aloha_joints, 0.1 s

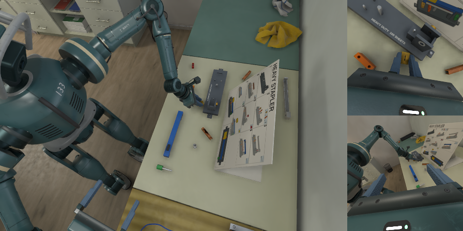R joints 47 31 -19 94 -62 85 -41, 460 -94 303, -14 97 -20, 98 11 -16, 110. L joints -57 118 17 117 -140 54 117, 434 433 28, 43 37 -82, 64 -76 0, 21. Torso joints 368. Base. Camera 676 -22 851, -34 35 -88, 84 53 -11
[-0.987, 2.052, 0.303, 2.050, -2.450, 0.944, 2.047, 0.19, 0.817, 0.540, -0.338, 1.645, -1.088, 1.486, -0.709, 1.00, 0.368, 0.000, 0.000, 0.000]

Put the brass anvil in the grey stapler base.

[-0.770, 1.956, 0.173, 2.058, -2.389, 0.902, 1.839, 0.09, 0.818, 0.540, -0.338, 1.647, -1.089, 1.486, -0.707, 1.00, 0.368, 0.000, 0.000, 0.000]
